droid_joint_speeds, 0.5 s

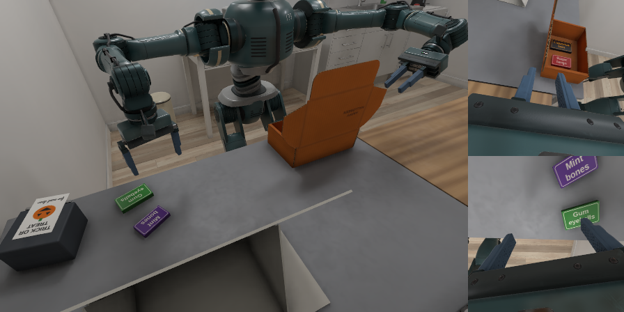R joints 115 85 -113 94 92 -92 -5, 393 -509 116, -1 0 -100, 25 -97 0, 110. L joints 96 62 -95 89 145 -68 -76, 490 203 197, -1 -82 -57, -100 2 -1, 34. Torso joints 378. Base. Camera 903 -503 489, -72 30 -63, 42 91 -5

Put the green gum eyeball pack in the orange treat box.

[-0.19, -0.03, 0.01, -0.59, 0.02, 0.17, -0.69, 0.00, 0.00, 0.00, 0.00, 0.00, 0.00, 0.00, 0.00, 0.69, 0.000, 0.000, 0.000, 0.000]
